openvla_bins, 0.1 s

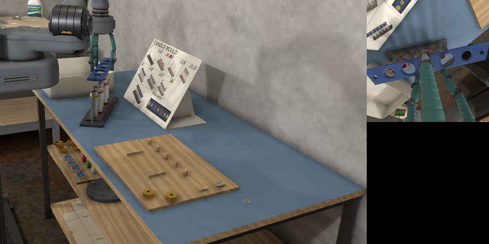R -328 -218 1841, -6 93 35, 48 34 -81, 76. Base. Camera 693, 5 -93 -37

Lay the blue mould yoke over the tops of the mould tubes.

123 131 140 128 128 128 132 128 128 128
